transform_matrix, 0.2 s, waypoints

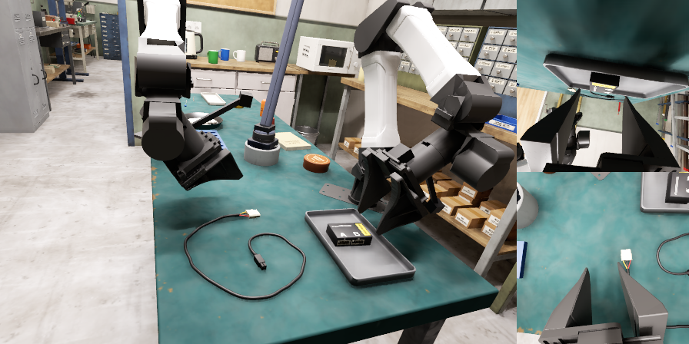R 269 61 85, -47 32 -82, 54 84 2, 44. L 218 333 49, 45 -58 -68, 79 61 0, 66. Camera 759 334 346, -83 -37 -42, -45 89 11
right matrix: -0.697 0.540 -0.471 0.269 0.437 0.841 0.319 0.061 0.569 0.016 -0.822 0.085; gripper: 0.044
left matrix: -0.414 0.793 0.447 0.218 0.542 0.609 -0.579 0.333 -0.731 0.003 -0.682 0.049; gripper: 0.066

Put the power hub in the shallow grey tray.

right matrix: -0.697 0.540 -0.472 0.269 0.437 0.841 0.319 0.061 0.569 0.016 -0.822 0.084
left matrix: -0.414 0.791 0.450 0.214 0.542 0.611 -0.577 0.340 -0.732 0.004 -0.682 0.076
